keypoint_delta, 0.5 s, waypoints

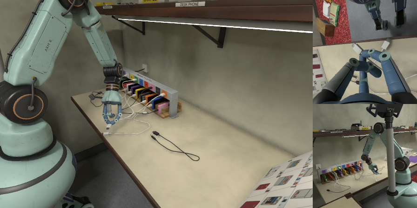R -208 456 681, -1 82 -58, 7 57 82, 11, tips 0 29 103, 5 -3 141, -5 -3 141. Base. Camera 536, 0 46 89, 100 -1 0

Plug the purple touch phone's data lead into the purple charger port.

R419494516397498535433505533t500501500i485498490m515498491 B500500500
